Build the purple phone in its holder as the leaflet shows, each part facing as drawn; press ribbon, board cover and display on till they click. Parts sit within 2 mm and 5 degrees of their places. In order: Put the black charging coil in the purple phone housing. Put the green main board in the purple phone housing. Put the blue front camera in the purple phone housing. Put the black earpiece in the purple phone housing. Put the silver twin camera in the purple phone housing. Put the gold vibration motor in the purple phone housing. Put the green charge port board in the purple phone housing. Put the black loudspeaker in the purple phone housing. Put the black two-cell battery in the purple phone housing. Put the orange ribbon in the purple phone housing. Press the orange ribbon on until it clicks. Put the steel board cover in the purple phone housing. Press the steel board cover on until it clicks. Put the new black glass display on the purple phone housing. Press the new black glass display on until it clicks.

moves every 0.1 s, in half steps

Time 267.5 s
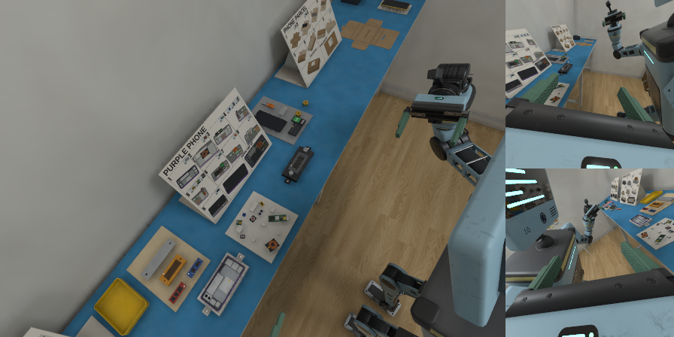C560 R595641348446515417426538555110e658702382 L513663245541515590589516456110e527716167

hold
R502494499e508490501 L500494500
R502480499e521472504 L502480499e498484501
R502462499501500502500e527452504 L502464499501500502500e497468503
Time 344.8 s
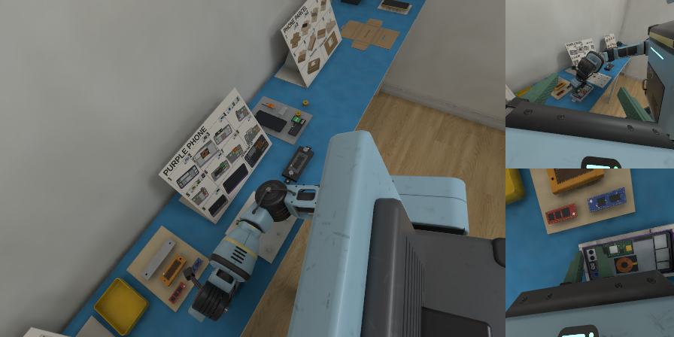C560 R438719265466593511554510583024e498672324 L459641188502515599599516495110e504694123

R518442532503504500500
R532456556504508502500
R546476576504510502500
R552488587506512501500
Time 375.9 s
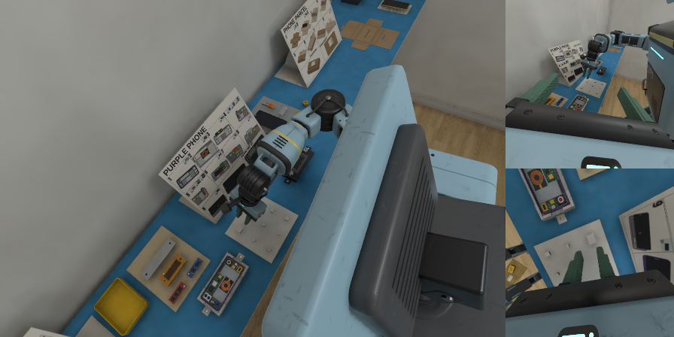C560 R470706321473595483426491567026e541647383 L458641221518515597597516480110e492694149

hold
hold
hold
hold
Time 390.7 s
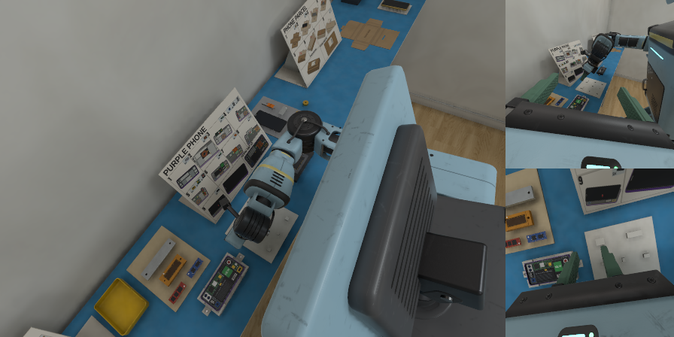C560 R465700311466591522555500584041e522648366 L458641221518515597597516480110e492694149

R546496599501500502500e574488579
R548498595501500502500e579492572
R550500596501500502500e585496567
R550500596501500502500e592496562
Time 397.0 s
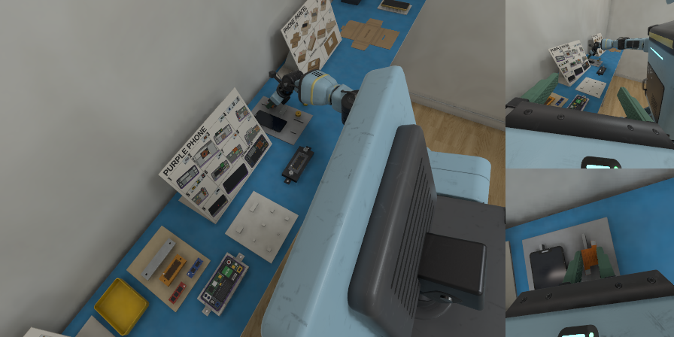C560 R499726468455585527555503583025e568660394 L458641221518515597597516480110e492694149

R504464505
R508448504500500500497
R505462503
R501486502500500500497
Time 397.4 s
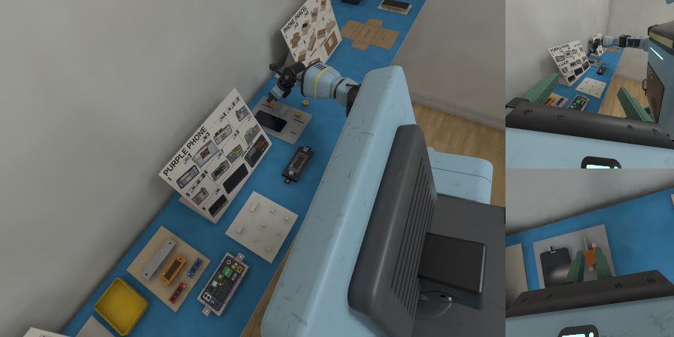C560 R500717469455585527555503583020e572655395 L458641221518515597597516480110e492694149

hold
R500500500500500500497
hold
R500500500500500500497
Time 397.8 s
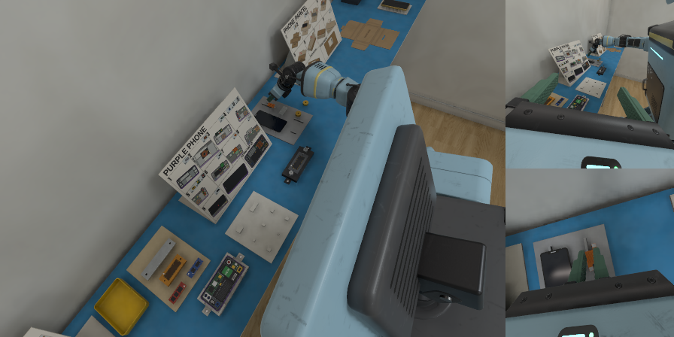C560 R500717469455585527555503583014e572655395 L458641221518515597597516480110e492694149

hold
R499502498500500500497
hold
R501500502500500500497
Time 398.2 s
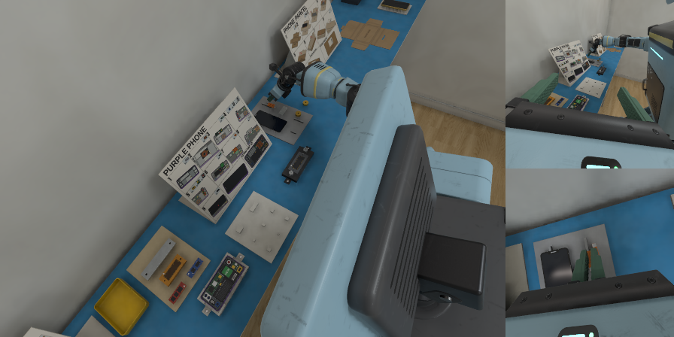C560 R500717469455585527555503583006e572655395 L458641221518515597597516480110e492694149

hold
R500500500
hold
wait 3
R500500500500500500540
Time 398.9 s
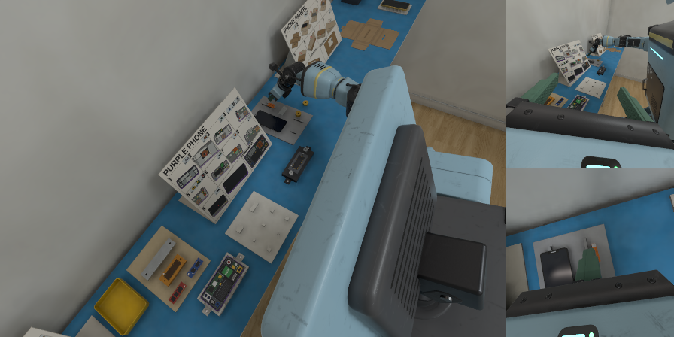C560 R500717469455585527555503583000e572655395 L458641221518515597597516480110e492694149

R500500500500500500540
R500500500500500500538
hold
hold
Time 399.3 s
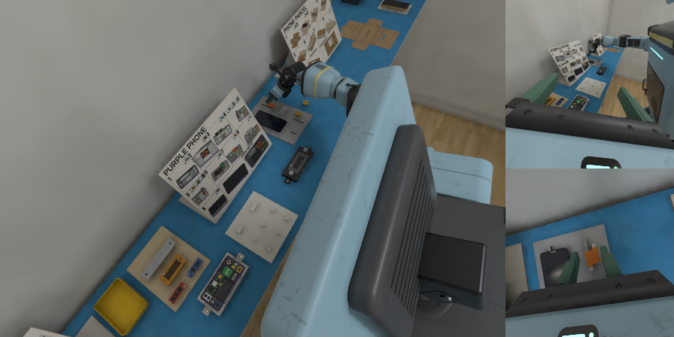C560 R500717469455585527555503583039e572655395 L458641221518515597597516480110e492694149

hold
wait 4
R504500499
R513500497500502500500 B502499502
R525500496 B505497506
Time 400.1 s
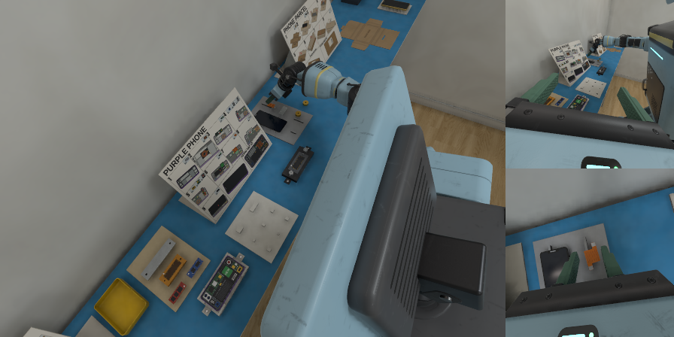C560 R500717469455585527556503583041e573655396 L458641221518515597597516480110e492694149

R535502495500504500500 B508496509
R545504495500504500500 B510495511
R552502491500504500500 B512494512
R557498488500506500500 B513494513
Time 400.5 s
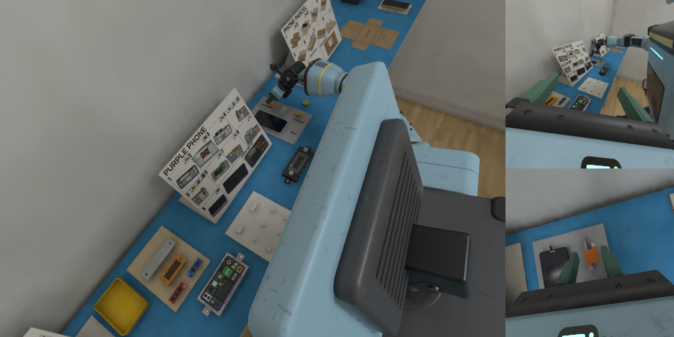C560 R500717469455585527555503583041e579653401 L456641221515515598597516482110e492694151

R558500489500506500500 B513494513
R558500489499504498500 B512494513
R552500491499504498500 B511494513
R543500493498504501500 B510495511
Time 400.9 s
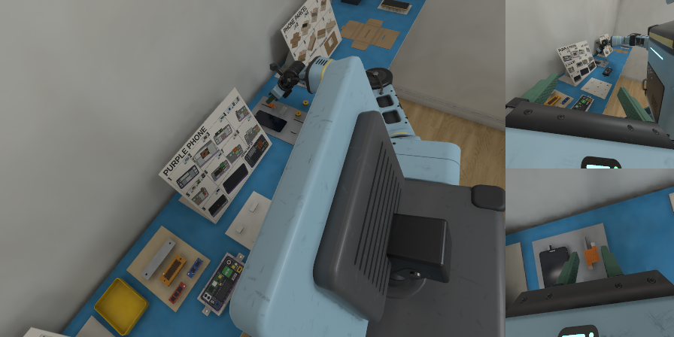C560 R500717469455585527555503583041e583651407 L454641222511515598598516487110e493694152

R535500492498504501500 B508496508
R522500495500502500500 B505497505
R510500497
hold
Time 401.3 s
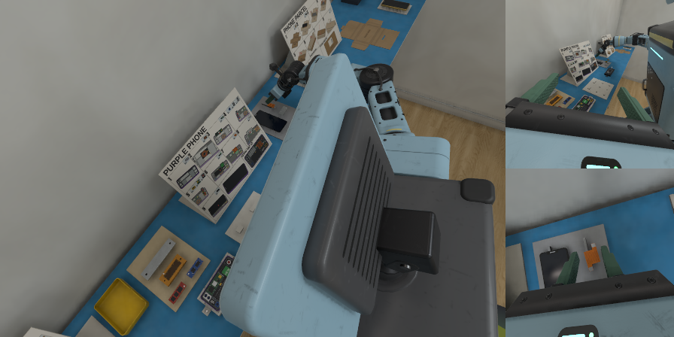C560 R500717469455585527555503583041e584649409 L453641222509515598598516488110e493694153

hold
hold
R500500500
R500500500
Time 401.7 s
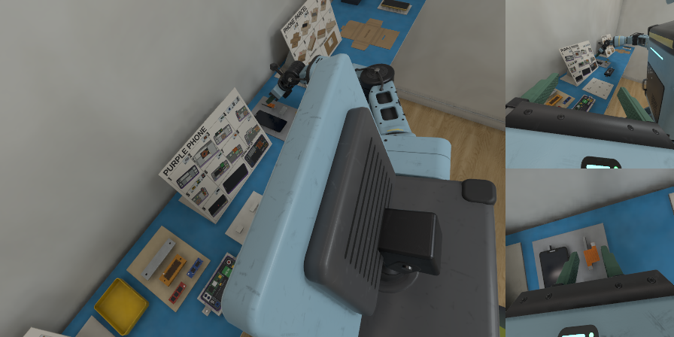C560 R500717469455585527555503583041e584649409 L453641222509515598598516488110e493694153

hold
hold
R501498502499504498500
R501494502499512498500
R503496503496522495500
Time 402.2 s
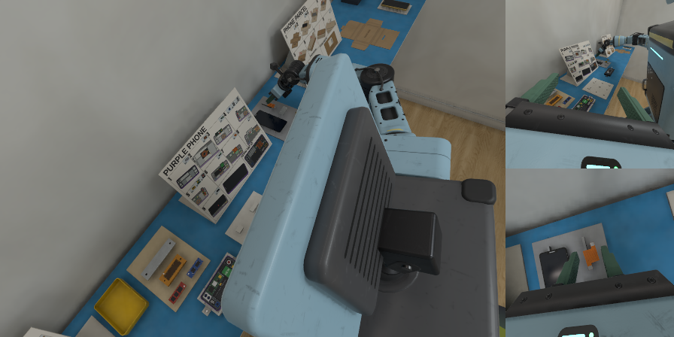C560 R501717469457586528559503581041e584649409 L453641222509515598598516488110e493694153

R504498505495530494500
R502500506494534492500
R503502507494536492500
R505502506492536493500
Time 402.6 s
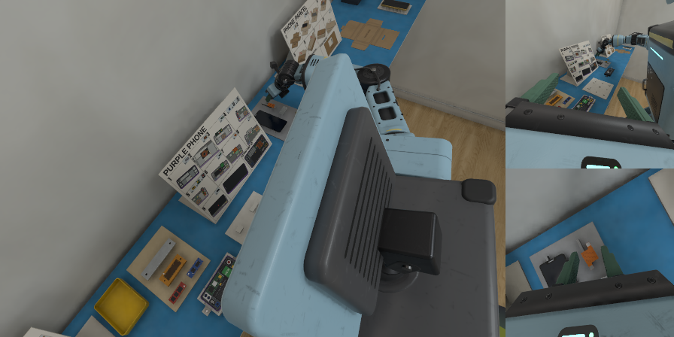C560 R501716470468589534577503564041e580649409 L453641222509515598598516488110e493694153

R504502505492536493500
R504500505492536493500
R503502503491536495500
R505502503490536498500
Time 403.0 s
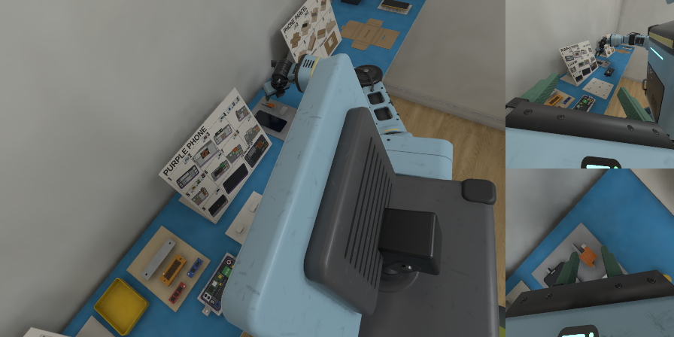C560 R502717471482592535591503541041e574650409 L453641222509515598598516488110e493694153

R504500502490536498500
R503500503492536496500
R503500503492536496500
R503502503490536498500
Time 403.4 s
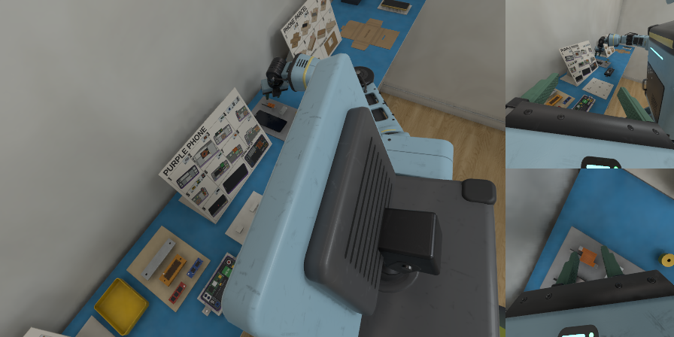C560 R503717472491594533598503518041e568651409 L453641222509515598598516488110e493694153

R503502503489538499500
R501502502490536500500
R501500502490536500500
R501500502490536500500
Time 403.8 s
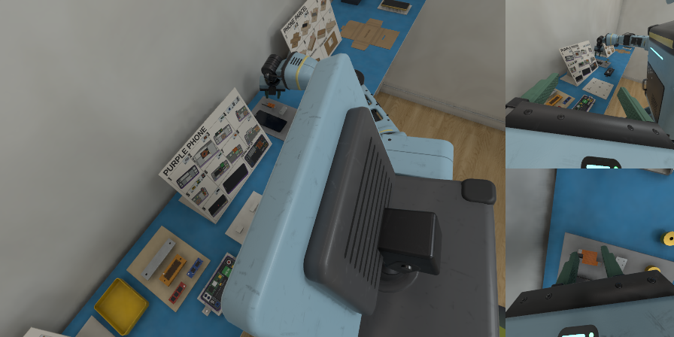C560 R503717472500597526599503487041e560652408 L453641222509515598598516488110e493694153

R501500502490536500500
R500502500491536502500
R500504500493532503500
R499510498494526502500
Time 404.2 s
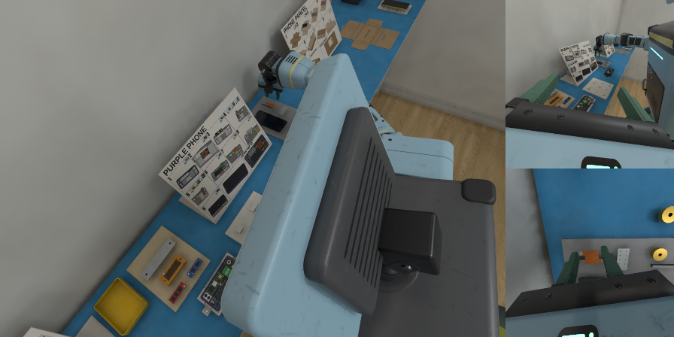C560 R504717473504598518592503461041e553652406 L453641222509515598598516488110e493694153

R497516497496518501500
R495516494497510500500
R496512495
R499506498500500500500
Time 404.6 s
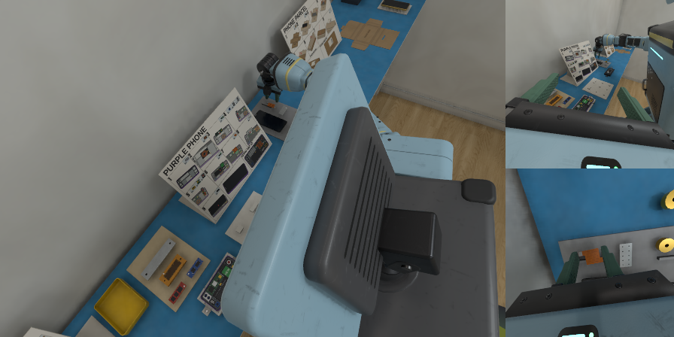C560 R503720472506599516588502452041e549654405 L453641222509515598598516488110e493694153

hold
hold
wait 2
R500512497500500500495
R499522493503500500500
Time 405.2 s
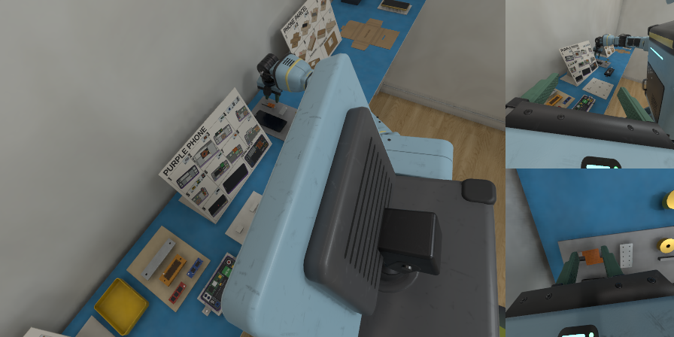C560 R503722471506599516588503453039e549654405 L453641222509515598598516488110e493694153

R497526493
R497522493
R495514494
hold
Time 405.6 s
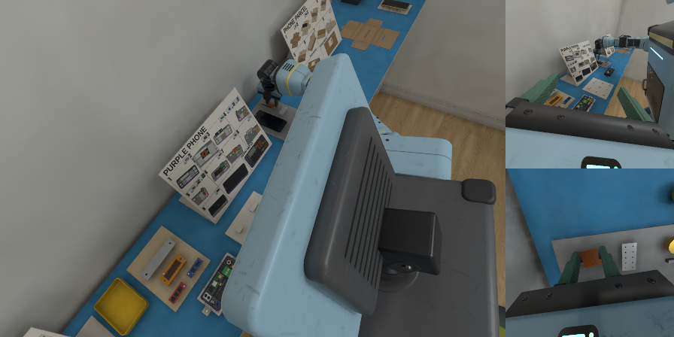C560 R502726470505598517588503453036e550656405 L453641222509515598598516488110e493694153

hold
hold
R500500500500500500497
R500500500500500500496
R500500500500500500497
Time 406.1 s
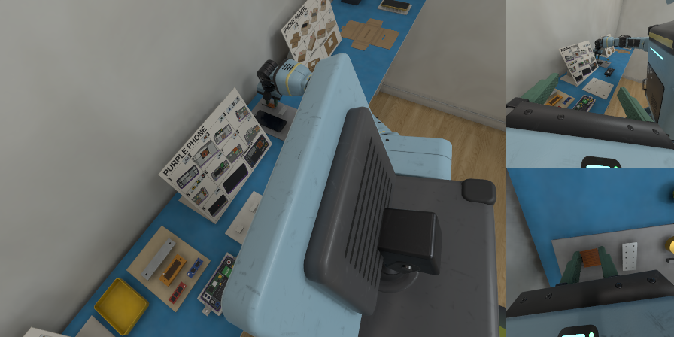C560 R502726470505598517588503453032e550656405 L453641222509515598598516488110e493694153

hold
R500500500500500500497
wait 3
R504486505
R506468511
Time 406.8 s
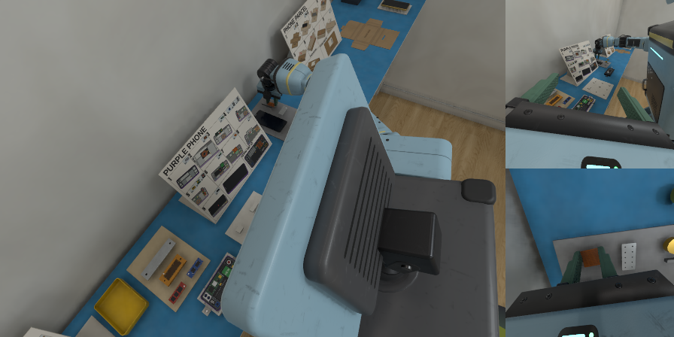C560 R503724471505598517588503453030e551656405 L453641222509515598598516488110e493694153

R511442517
R515428516500498500500
R513436494502494499500
R509456467502490499500e567470516
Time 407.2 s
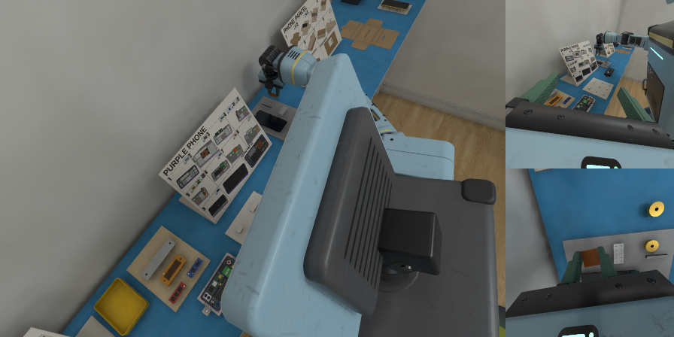C560 R505712472505598517589503454030e555650407 L453641222509515598598516488110e493694153

R508468450502488499500
R506478431503486497500
R502488411503482497500
R500492398503478497500
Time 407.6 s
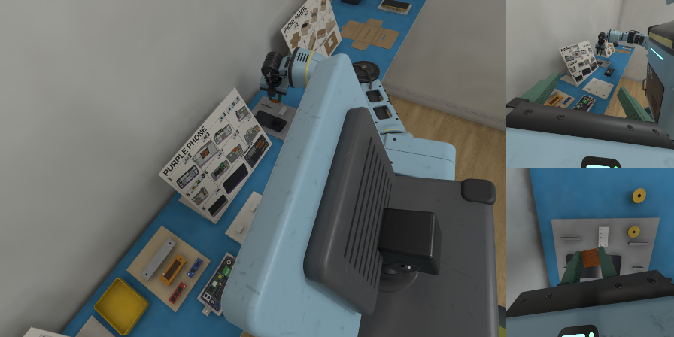C560 R506707455504598521594503467030e571646410 L453641222509515598598516488110e493694153

R501492393503478497500
R501492393503478497500
R500492392503478497500
R497492392503478497500
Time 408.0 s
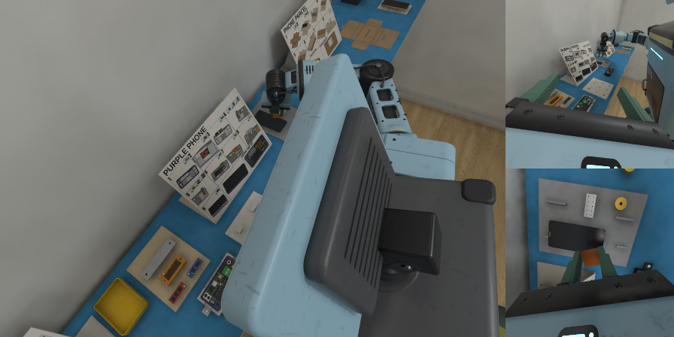C560 R506705432502597525598503483030e581645409 L453641222509515598598516488110e493694153

R499492393504478499500
R499494393504478499500
R499494390503478497500
R496494390503478497500e484494503
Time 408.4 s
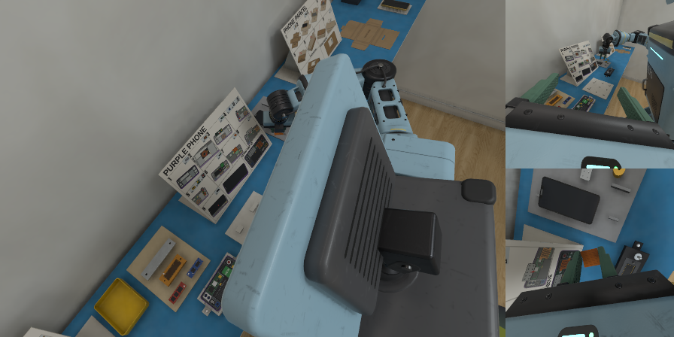C560 R506703409498596529600502499030e582646409 L453641222509515598598516488110e493694153

R493494393504478499500
R490494392504476499500
R487496395504476499500
R483498396506478501500
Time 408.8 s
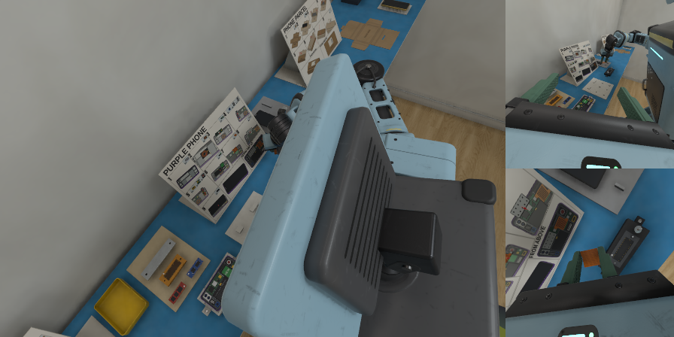C560 R503702386492594532599502517030e574645410 L453641222509515598598516488110e493694153

R479498394506478501500e417506495
R474500395504478499500e403504488
R470500396504476499500e394504480
R468504397506476501500e388508470
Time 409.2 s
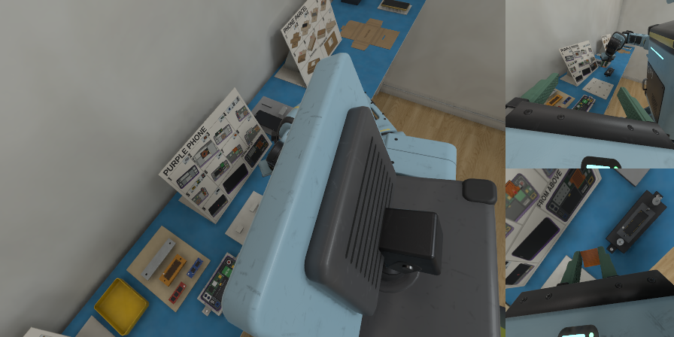C560 R498702363487593534594501534030e553647407 L453641222509515598598516488110e493694153

R464502398504478502500e385508459
R458504397504478502500e383492451
R455506400504476502500e387484437
R452506402504476502500e395472431
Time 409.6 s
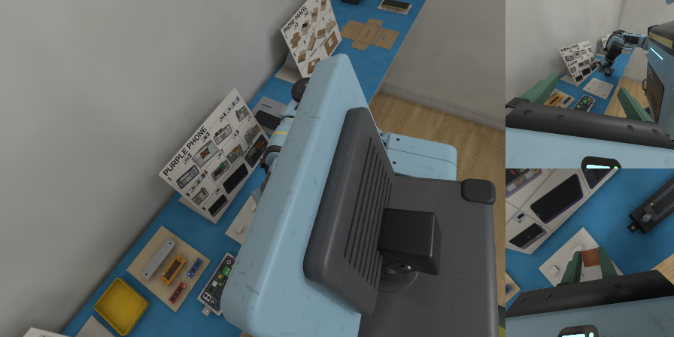C560 R488702341479591535587501550030e528646396 L453641222509515598598516488110e493694153

R450508404504478502500e403476424
R447508406504478502500e415492420
R445508406503478503500e427502420
R443512407503478503500e435506419
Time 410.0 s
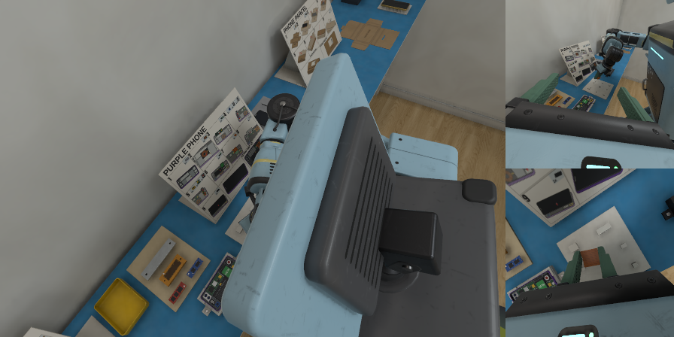C560 R478704323473590534579500561030e509643379 L453641222509515598598516488110e493694153

R440512407503476503500e442508416
R440510407504476505500e451508417
R440510407504478505500e456504414
R441512408503478503500
